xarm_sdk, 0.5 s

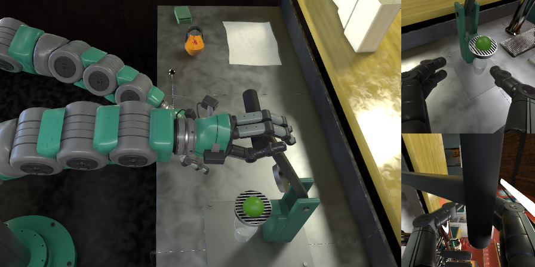R 973 -168 1425, 99 8 -11, 11 1 99, 16, tips 0 -16 145, 12 16 146, -12 17 146. L 878 -29 1168, 78 -33 -53, -42 -90 -6, 70, tips 0 44 146, 12 -42 147, -12 -43 147. Camera 818 -505 1885, 4 60 -80, 100 1 5
right.set_servo_cartesian([973.0, -167.5, 1425.2, 96.1, 0.0, 94.3])
right.set_gripper_position(106)
right.move_thumb(0.0, -16.3, 145.4)
right.move_index(11.5, 16.5, 146.3)
right.move_middle(-11.5, 16.7, 146.4)
left.set_servo_cartesian([878.4, -28.8, 1167.9, -174.0, -57.7, -30.1])
left.set_gripper_position(472)
left.move_thumb(0.0, 44.5, 145.8)
left.move_index(11.5, -42.4, 146.8)
left.move_middle(-11.5, -43.0, 147.0)

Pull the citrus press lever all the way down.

right.set_servo_cartesian([972.6, -168.0, 1425.2, 96.0, 0.0, 94.3])
right.set_gripper_position(61)
right.move_thumb(0.0, -14.4, 145.3)
right.move_index(11.5, 12.5, 145.5)
right.move_middle(-11.5, 13.1, 145.1)
left.set_servo_cartesian([826.4, 26.6, 1181.2, -179.7, -54.8, -21.7])
left.set_gripper_position(474)
left.move_thumb(0.0, 44.2, 146.1)
left.move_index(11.5, -42.7, 146.8)
left.move_middle(-11.5, -43.1, 147.0)
